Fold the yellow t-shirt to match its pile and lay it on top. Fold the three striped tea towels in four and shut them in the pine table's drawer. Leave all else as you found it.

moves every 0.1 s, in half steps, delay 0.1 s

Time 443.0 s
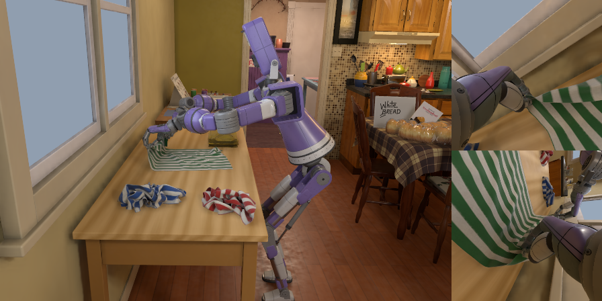C518 R420644749435576499514511402000t516544622i521557625m504556624r488552622e507609810 L411637679460592499591540507000t515457623i521444625m504446624r488449622e503591626

R456536495496504494500 L458544497502498502500
R458534495496504494500 L460546495e481518534
R460534495498504492500 L460544495500498500500
R458534495498504490500 L462544495
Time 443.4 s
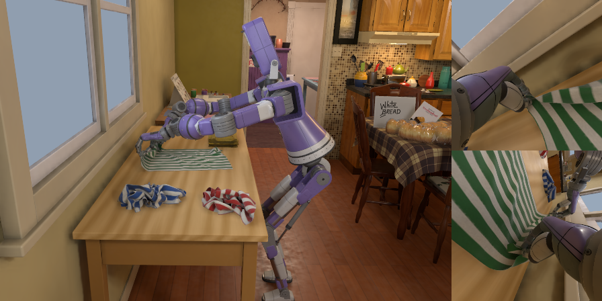C518 R412651749438579499513508401000t516544622i521557625m504556624r488552622e503610803 L403645678460591500591540508000t515457623i521444625m504446624r488449622e500595630

R458532495498506488500 L462546495500498500500
R462530495496506490500 L464546493502498502500
R470526496498504492500 L470538496502498502500
R478520498498504494500 L480528498
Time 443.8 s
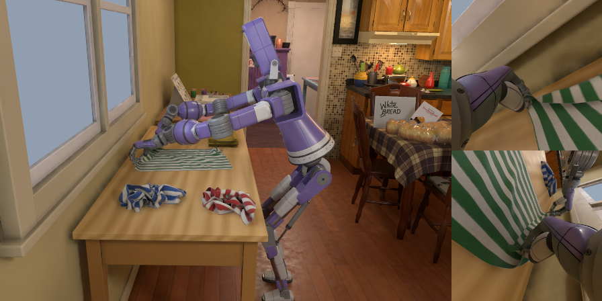C518 R403658748445584499510505401000t516544622i521557625m504556624r488552622e494608787 L395656677460591500591540510000t515457623i521444625m504446624r488449622e497601640

R488508498500502496500 L490512500
hold
L500500500
hold
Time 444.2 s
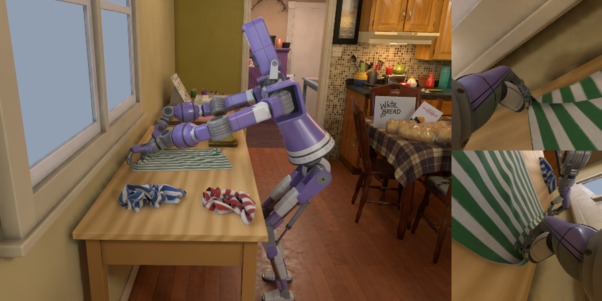C518 R402660747447585499509504401000t516544622i521557625m504556624r488552622e493606782 L393658677459591500591541510000t515457623i521444625m504446624r488449622e497602642

hold
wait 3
R500500502
Rt500503499i499495499m501500500r500503500
Rt499494501i499501500m500503501r500507500
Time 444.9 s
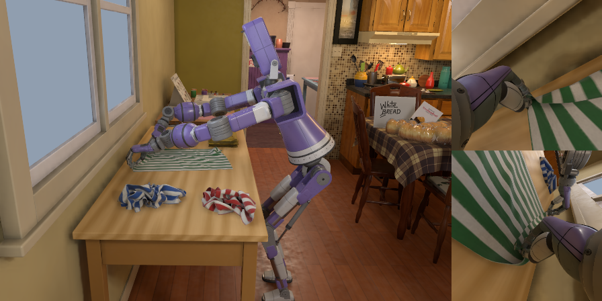C518 R402660747447585499509505401000t516544622i521557625m504556624r488553622e493606783 L393658677459591500591541510000t515457623i521444625m504446624r488449622e497602642

Rt499485503i500508501m500509502r500512500
Rt499489502i500505500m500505501r500507500
Rt500487502i500509501m500508501r500509500
R502496502500502500500t500496500i500502500m500502500r500502500
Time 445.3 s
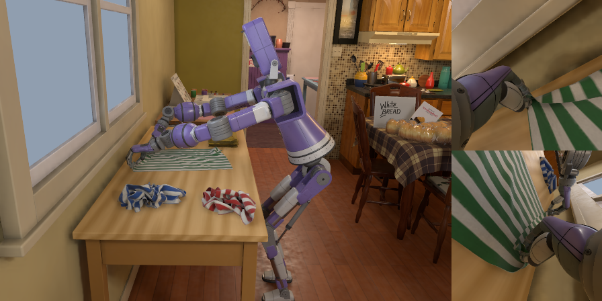C518 R402660747447585499509505401017t515531624i521563625m504563625r488563622e493606783 L393658677459591500591541510000t515457623i521444625m504446624r488449622e497602642

R506484502498502496500t500493500i500507500m500507500r500507500
R510472502498504492500t500499500i500501500m500501500r500501500
R518462498498504490500t500494500i500506500m500506500r500507500
R526462498498506488500t500498500i500502500m500502500r500502500
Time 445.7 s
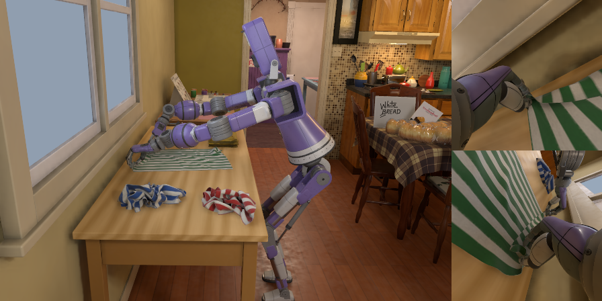C518 R404655748451587500507503400027t515526624i521568626m504568625r487568622e493605787 L393658677459591500591541510000t515457623i521444625m504446624r488449622e497602642

R534462499496506484500t500492500i500507500m500508500r500507500e509488540
R542464497496504482500t500498500i500502500m500502500r500501500
R546468495498504480500t500493500i500506500m500506500r500506500
R548478493498504482500t500498500i500502500m500501500r500502500
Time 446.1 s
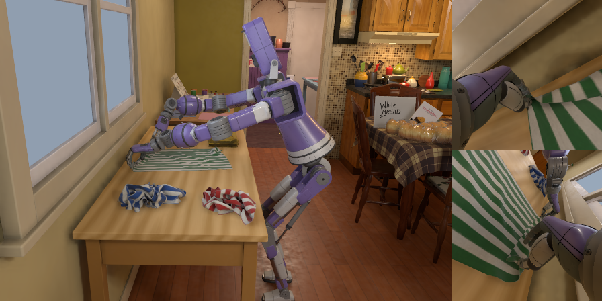C518 R411649747460592499504501400037t515521624i521573626m504573625r487573622e495604793 L393658677459591500591541510000t515457623i521444625m504446624r488449622e497602642

R540484493498504486500t500493500i500507500m500507500r500507500
R532490494498502490500t500490500i500510500m500511500r500511500
R516496498500502494500m500510500r500510500
Ri500506500
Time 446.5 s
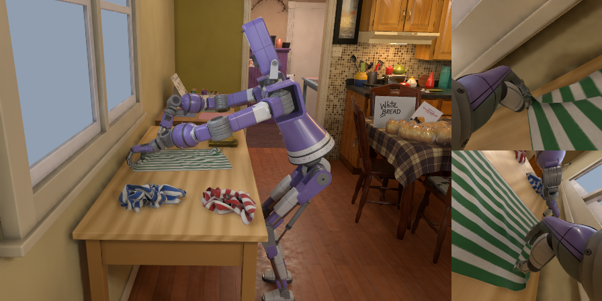C518 R419646746468595500501500400058t515511624i521583626m504584626r487584622e497604799 L393658677459591500591541510000t515457623i521444625m504446624r488449622e497602642

hold
hold
R490502504498498500500t500502500r500498500
R480506508t501507500i500498500m500498500r500494500
R470514512498500502500t500503500r500498500
